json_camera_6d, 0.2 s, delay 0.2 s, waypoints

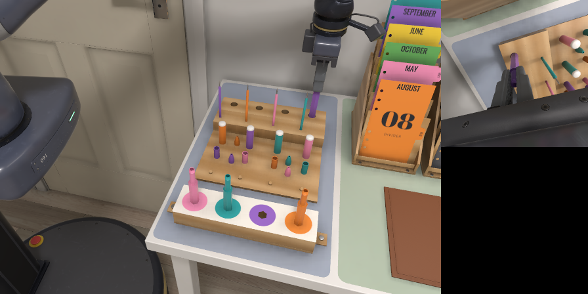R 211 -137 759, 2 73 68, -26 66 -70, 9. Base. Camera 537, -2 -73 -69
{"arm": {"position": [0.211, -0.137, 0.759], "rotation": [0.966, 0.164, -0.199, -0.257, 0.664, -0.702], "gripper": 0.009}, "base": [0.000, 0.000, 0.000]}

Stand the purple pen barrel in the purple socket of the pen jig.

{"arm": {"position": [0.211, -0.167, 0.729], "rotation": [0.966, 0.170, -0.193, -0.257, 0.662, -0.704], "gripper": 0.008}, "base": [-0.001, 0.000, 0.000]}
